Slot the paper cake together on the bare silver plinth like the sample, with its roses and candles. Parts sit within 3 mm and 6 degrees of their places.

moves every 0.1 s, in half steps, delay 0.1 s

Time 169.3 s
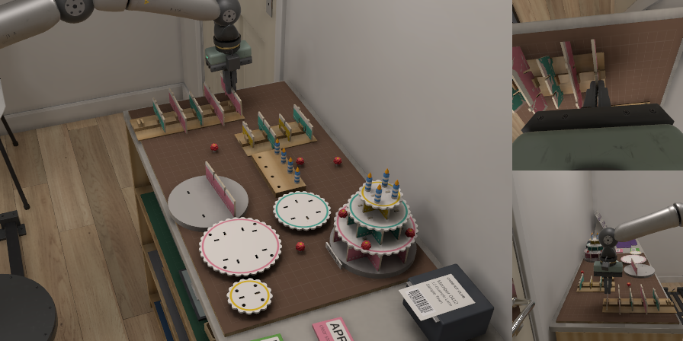C538 R486730630505600502593495536003e399653600

R488434433500498500500
R485448413
R484462403498498502500
R483472399
R483482397498496502500
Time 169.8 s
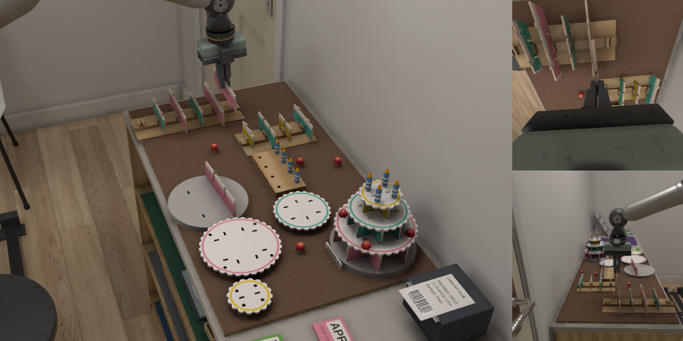C538 R482717606504600502593496537003e394634589

R482490393e489460443
R482498393498496502500
R480500396
R483504397500496502500
R482508395
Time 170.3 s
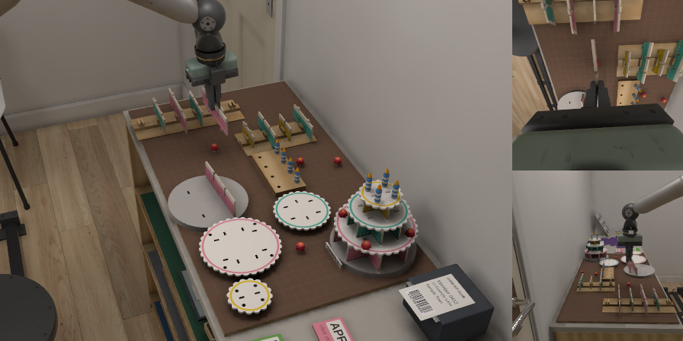C538 R477716577502600501591497541003e391625574

R482510393498498502500
R480514396498496502500
R483522397498496502500
R483528399498498502500
R484536403
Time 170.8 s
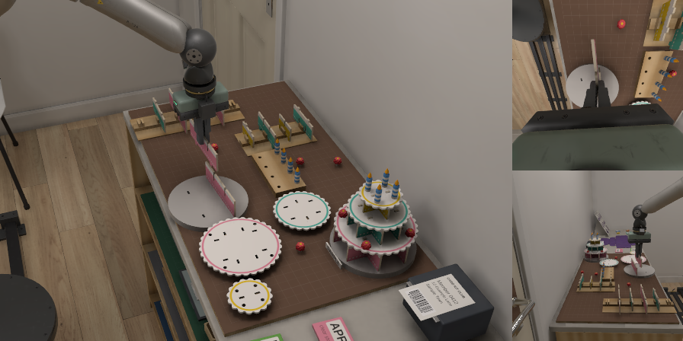C538 R472721549501600500590499544003e391624561

R484542409500498500500
R487546427500498500500
R490546449
R496540474
R499530490
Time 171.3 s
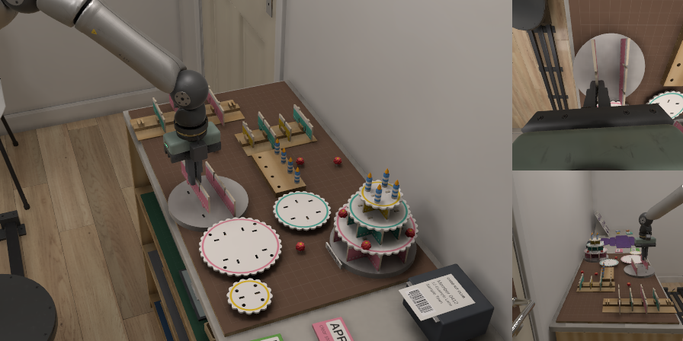C538 R469733531500600500590500544003e393629552

R500516500
R500506502
R500502502
hold
hold
